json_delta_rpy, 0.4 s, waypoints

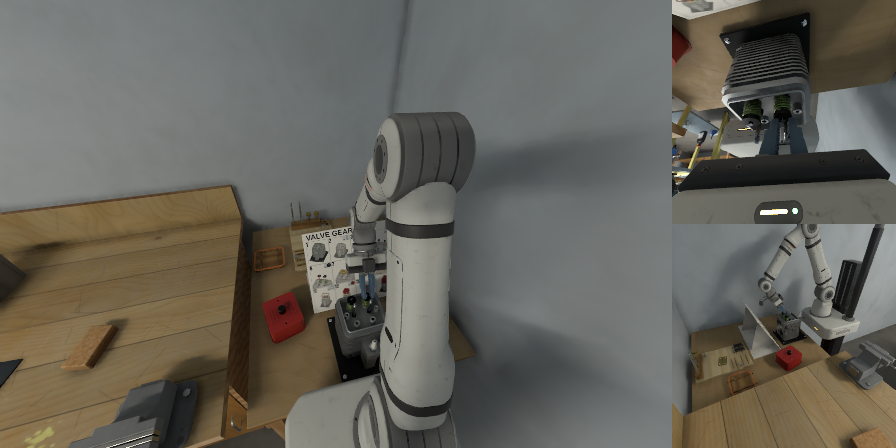R 353 -39 206, -56 4 -83, -6 -100 -1, 13. Base. Camera 5 132 785, 75 -16 -64, -21 -98 0

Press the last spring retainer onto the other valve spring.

{"arm": {"position": {"x": 1.2, "y": 0.3, "z": 4.8}, "rotation": {"roll": -0.1, "pitch": -0.3, "yaw": -0.2}}}
